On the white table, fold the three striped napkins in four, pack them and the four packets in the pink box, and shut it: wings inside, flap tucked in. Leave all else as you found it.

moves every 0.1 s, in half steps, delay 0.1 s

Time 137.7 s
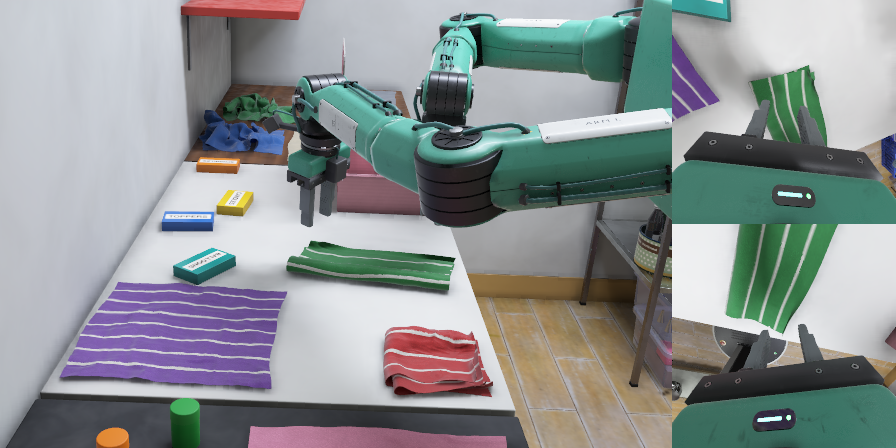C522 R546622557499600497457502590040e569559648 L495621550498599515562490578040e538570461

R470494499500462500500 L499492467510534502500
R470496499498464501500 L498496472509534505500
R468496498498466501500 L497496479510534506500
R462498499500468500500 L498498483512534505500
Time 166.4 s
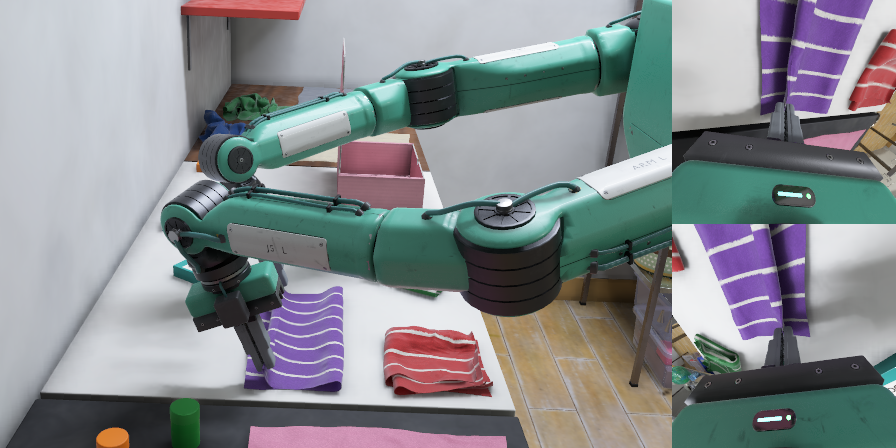C522 R483638518538593499407538501002e540570568 L481637461538593499593462499002e544576421

hold
R504498503
hold
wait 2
R506498504
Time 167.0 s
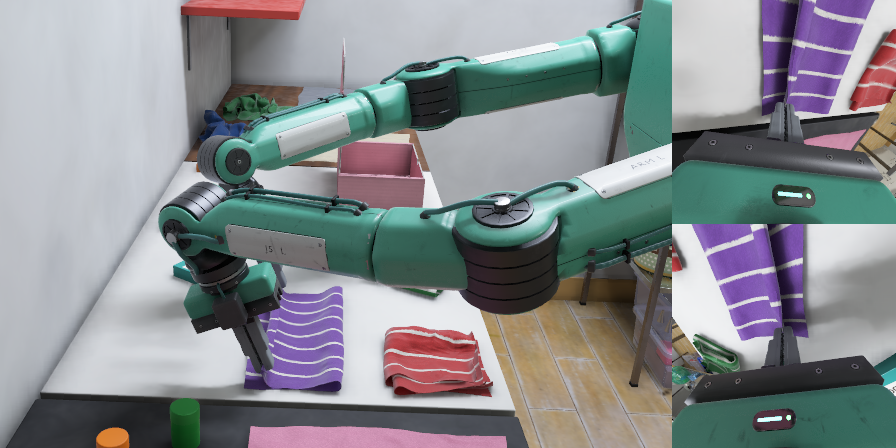C522 R482638518537593499407537501002e541570568 L481637461538593499593462499002e544576422

hold
hold
hold
R505496502500500500530 L503498501500500500530
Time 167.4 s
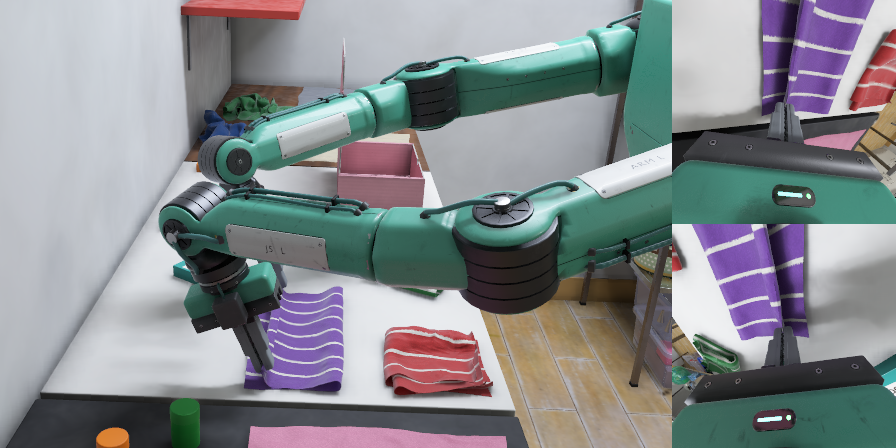C522 R483638518537593499407537501002e541570568 L481637461538593499593462499002e544576422

hold
hold
R504498503
hold
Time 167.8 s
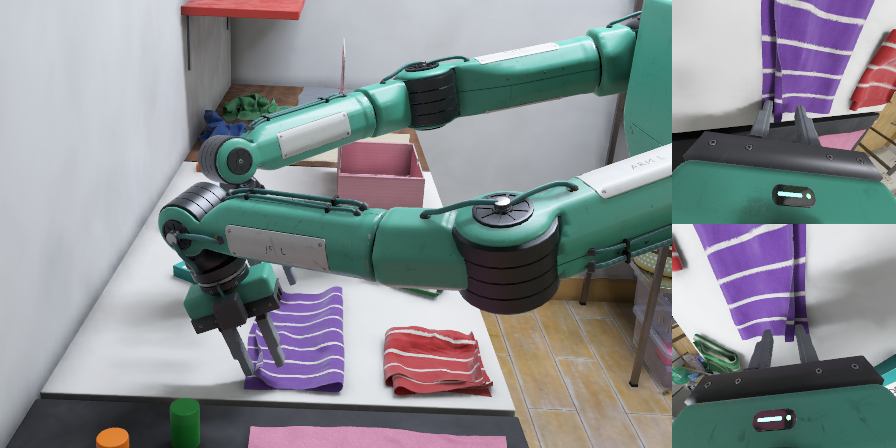C522 R483638518537593499407537502032e540570568 L481637461538593499592462499032e544576422

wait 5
L503496501
hold
hold
hold
R505500502501500506500 L505500502499500507500
R505504502500500513500 L508504503500500513500
R506508504501500520500 L508508503501500520500
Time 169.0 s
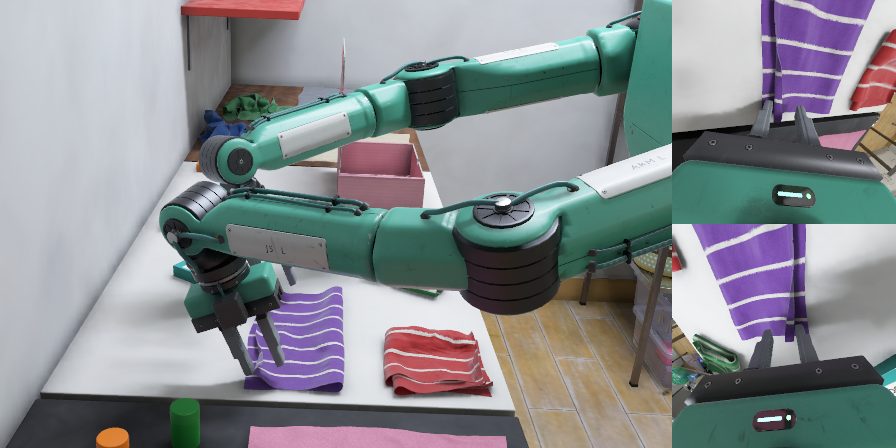C522 R483638518535594500406535502032e540570573 L481638461535594499594465499032e545576418

R505510502501500524500e500494549 L505510502500500527500
R503510501501500529500 L503510501501500529500e519502457
R500506500499500530500 L500508500501500529500
R498504501499500530500 L496504502501500529500
